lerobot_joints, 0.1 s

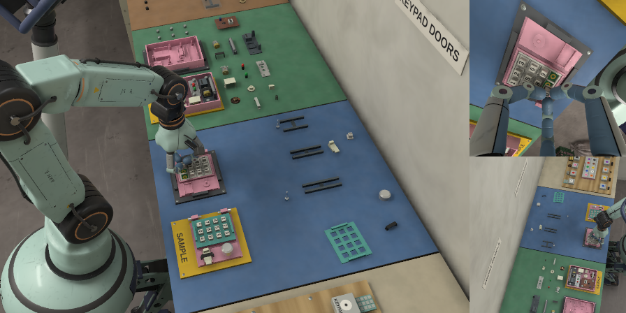R joints -29 -24 137 -8 55 -147, 231 108 40, 0 1 -100, -100 0 0, 7, tips 0 -12 133, 11 6 133, -9 5 133. Torso joints 25. Base. Camera 239 -706 936, 10 66 -74, 97 -22 -6
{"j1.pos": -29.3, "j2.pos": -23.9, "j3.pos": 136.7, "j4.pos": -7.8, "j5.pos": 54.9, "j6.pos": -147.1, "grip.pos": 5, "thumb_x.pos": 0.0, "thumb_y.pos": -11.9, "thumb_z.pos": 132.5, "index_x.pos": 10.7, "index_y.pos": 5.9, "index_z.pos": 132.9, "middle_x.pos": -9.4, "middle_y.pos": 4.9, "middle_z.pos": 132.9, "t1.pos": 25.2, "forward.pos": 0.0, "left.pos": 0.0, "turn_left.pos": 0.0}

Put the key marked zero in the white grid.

{"j1.pos": -29.4, "j2.pos": -23.8, "j3.pos": 137.0, "j4.pos": -8.0, "j5.pos": 54.4, "j6.pos": -146.9, "grip.pos": 0, "thumb_x.pos": 0.0, "thumb_y.pos": -6.5, "thumb_z.pos": 128.8, "index_x.pos": 3.6, "index_y.pos": 0.0, "index_z.pos": 126.9, "middle_x.pos": -1.4, "middle_y.pos": 1.9, "middle_z.pos": 127.0, "t1.pos": 25.2, "forward.pos": -0.2, "left.pos": 0.2, "turn_left.pos": 0.0}
